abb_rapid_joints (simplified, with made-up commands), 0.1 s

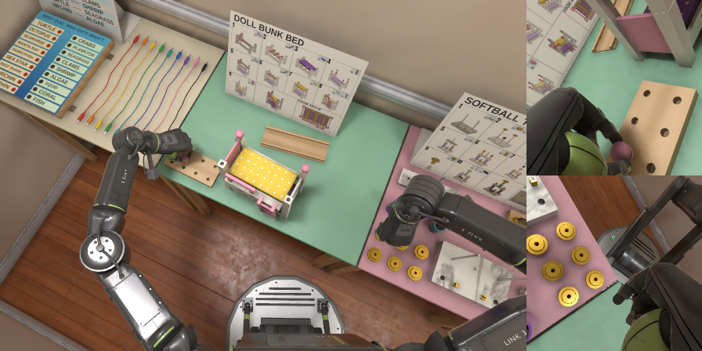R joints 133 51 -121 116 -55 90 56, 370 -240 953, 42 -1 -91, -91 1 -42, 40, tips 15 9 124, 15 85 126, 6 44 74, -10 40 66, -21 39 60. L joints 91 47 -104 51 -46 65 109, 597 343 825, 0 1 -100, -45 89 1, 7, tips 15 -30 124, 16 -60 126, 7 -44 64, -10 -41 57, -21 -41 52. Torso joints 308. Base. Camera 209 85 1829, 31 1 -95, 1 -100 -1
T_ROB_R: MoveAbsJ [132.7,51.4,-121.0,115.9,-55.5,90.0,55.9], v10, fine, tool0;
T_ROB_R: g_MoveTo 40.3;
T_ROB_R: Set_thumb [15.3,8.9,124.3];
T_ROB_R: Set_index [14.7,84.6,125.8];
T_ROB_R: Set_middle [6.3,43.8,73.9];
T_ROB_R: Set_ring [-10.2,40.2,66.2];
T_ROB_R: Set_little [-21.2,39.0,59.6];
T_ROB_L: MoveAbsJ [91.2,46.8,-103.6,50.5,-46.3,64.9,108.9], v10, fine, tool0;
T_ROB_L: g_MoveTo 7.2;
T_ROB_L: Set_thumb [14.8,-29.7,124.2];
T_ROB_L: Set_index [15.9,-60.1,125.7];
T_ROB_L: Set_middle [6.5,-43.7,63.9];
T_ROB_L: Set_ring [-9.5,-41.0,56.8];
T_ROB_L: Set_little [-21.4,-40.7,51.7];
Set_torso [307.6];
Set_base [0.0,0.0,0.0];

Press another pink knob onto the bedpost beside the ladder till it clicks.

T_ROB_R: g_MoveTo 39.9;
T_ROB_R: Set_thumb [15.2,9.2,124.3];
T_ROB_R: Set_index [14.7,84.8,125.8];
T_ROB_R: Set_middle [6.3,43.7,73.5];
T_ROB_R: Set_ring [-10.3,40.5,65.6];
T_ROB_R: Set_little [-20.8,39.1,59.6];
T_ROB_L: MoveAbsJ [92.1,48.8,-102.1,51.7,-45.8,74.4,98.3], v200, fine, tool0;
T_ROB_L: g_MoveTo 0.0;
T_ROB_L: Set_thumb [17.9,-46.7,119.2];
T_ROB_L: Set_index [18.4,-42.8,118.7];
T_ROB_L: Set_middle [6.5,-44.7,62.8];
T_ROB_L: Set_ring [-10.5,-42.0,55.9];
T_ROB_L: Set_little [-21.1,-40.9,51.7];
Set_base [0.1,0.2,0.0];
